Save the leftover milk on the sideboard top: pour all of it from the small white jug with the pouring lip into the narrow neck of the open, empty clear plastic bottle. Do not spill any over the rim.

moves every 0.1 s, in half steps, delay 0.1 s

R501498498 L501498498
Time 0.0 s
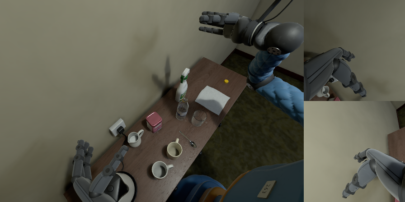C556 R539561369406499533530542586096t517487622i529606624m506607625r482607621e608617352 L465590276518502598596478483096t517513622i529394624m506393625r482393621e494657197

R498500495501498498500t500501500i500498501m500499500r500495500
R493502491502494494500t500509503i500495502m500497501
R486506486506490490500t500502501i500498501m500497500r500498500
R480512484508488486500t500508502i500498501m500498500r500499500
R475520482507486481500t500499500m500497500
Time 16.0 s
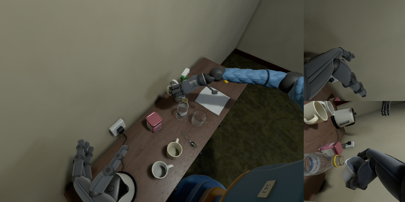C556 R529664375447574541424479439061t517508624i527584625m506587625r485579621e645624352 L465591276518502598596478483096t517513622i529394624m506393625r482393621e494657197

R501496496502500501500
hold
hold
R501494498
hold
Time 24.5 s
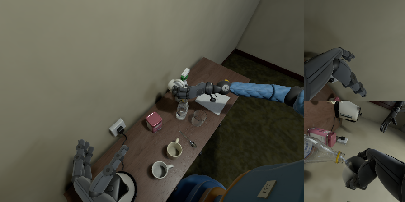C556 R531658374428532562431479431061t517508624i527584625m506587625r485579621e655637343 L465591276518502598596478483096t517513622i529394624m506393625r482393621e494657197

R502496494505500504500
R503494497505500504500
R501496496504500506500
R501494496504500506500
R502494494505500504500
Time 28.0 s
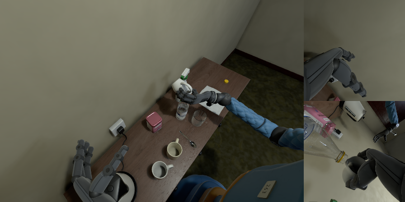C556 R535655370425488565437483425061t517508624i527584625m506587624r485579621e645670309 L465591276518502598596478483096t517513622i529394624m506393625r482393621e494657197

hold
hold
hold
hold
hold
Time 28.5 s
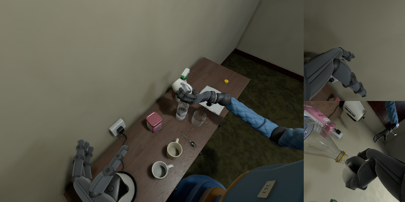C556 R535655370425488565437483425061t517508624i527584625m506587624r485579621e645670309 L465591276518502598596478483096t517513622i529394624m506393625r482393621e494657197

R498494499495498496500e497496507
R497492503490498492500e502490518
R496490505487500489500e508484529
R494490504484500485500e518474541
R492488503481500482500
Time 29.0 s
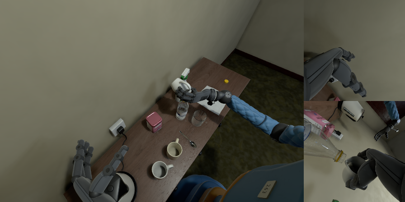C556 R534654371424499566436482426061t517508624i527584625m506587624r485579621e646668313 L465591276518502598596478483096t517513622i529394624m506393625r482393621e494657197

R492488505479500481500
R490488503476500480500
R489486500473500477500
R487484499473500475500
R486486497471500474500
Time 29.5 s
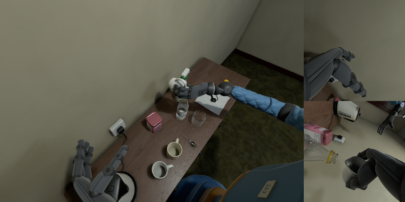C556 R531653372427528563432480430061t517508624i527584625m506587625r485579621e652653331 L465591276518502598596478483096t517513622i529394624m506393625r482393621e494657197

R484488492469500475500
R482488491471504476500
R481488488471508476500
R480488484471512476500
R479492481472514478500
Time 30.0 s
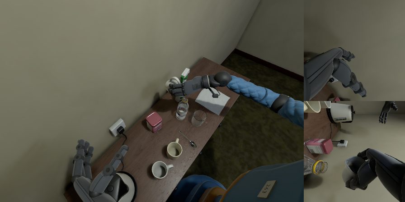C556 R526652370441560554424479439061t517508624i527584625m506587625r485579621e644646340 L465591276518502598596478483096t517513622i529394624m506393625r482393621e494657197

R479494481473516481500
R478494479474520484500
R479494477474522484500
R478498472473522486500
R478498474475524486500
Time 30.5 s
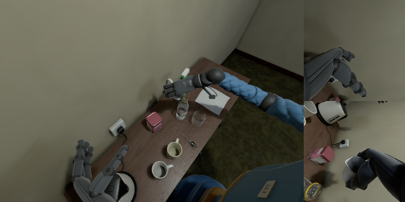C556 R521652365462582544411481459061t517508624i527584625m506587625r485579621e630646342 L465591276518502598596478483096t517513622i529394624m506393625r482393621e494657197

R478500472475526488500
R477500472474528490500
R477502470475528493500
R477504470477528493500
R476506467476528495500
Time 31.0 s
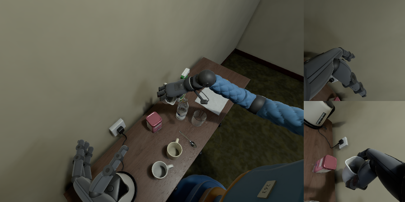C556 R515654357481594529402484487061t517508624i527584625m506587625r485579621e616646339 L465591276518502598596478483096t517513622i529394624m506393625r482393621e494657197

R474504467477528498500
R475506465477530498500
R475510465477530498500
R473512464478530500500
R471512463480530503500
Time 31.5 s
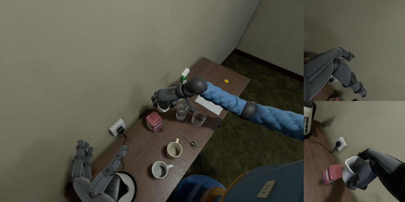C556 R508658348490599512402488518061t517508624i527584625m506587625r485579621e605649333 L465591276518502598596478483096t517513622i529394624m506393625r482393621e494657197

R470512461480532503500
R468514460479532505500e468508473
R466516461481532505500e476502484
R465518463481532505500e479494492
R464520460482532508500e481492495
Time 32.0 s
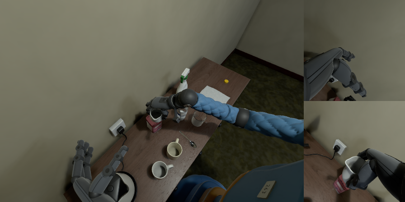C556 R498663337488599495413491549061t517508624i527584625m506587625r485579621e597652326 L465591276518502598596478483096t517513622i529394624m506393625r482393621e494657197

R462524460481532510500e481492493
R458530458483532511500e476498484
R454534459483532511500e467506464
R447544458486532509500e459514446
R440552460490532509500e452510436
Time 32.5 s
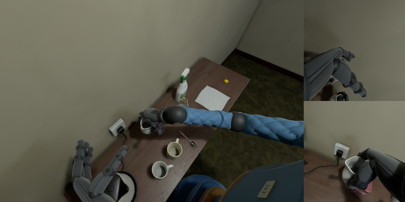C556 R486672325476596484433496574061t517508624i527584625m506587625r485579621e590652321 L465591276518502598596478483096t517513622i529394624m506393625r482393621e494657197

R440562466495526507500e451494449
R447564475499518504500e454476474
R472540489502510501500e471478491
R494510498e487490499
hold
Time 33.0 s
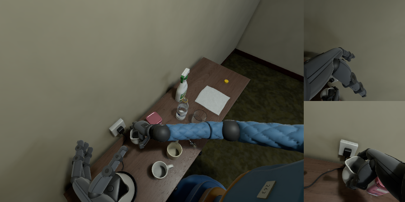C556 R473686319470594486447496585061t516508624i527584625m506587625r485579621e579650310 L464591276518502598596477483096t517513622i529394624m506393625r482393621e494657197

hold
hold
R502496501
R495512502e490492498
R480542501497502501500e477478498
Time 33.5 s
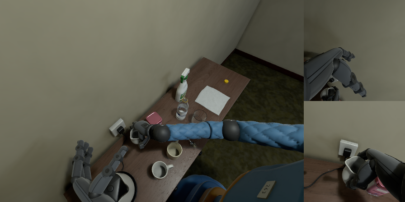C556 R472687319470594486447496585061t516508624i527584625m506587625r485579621e579650311 L465591276518502598596477483096t517513622i529394624m506393625r482393621e494657197

R478560502e469472497
R483558504e471472493
R490548503e476478491
R497538501e478482490
R500528500e483486489
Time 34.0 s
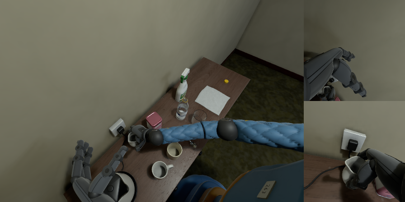C556 R467702319470594485448497585061t516508624i527584625m506587625r485579621e573644309 L465591276518502598596477483096t517513622i529394624m506393625r482393621e494657197

R502520501e486490491
R504510500e491496496
R504500500
hold
hold
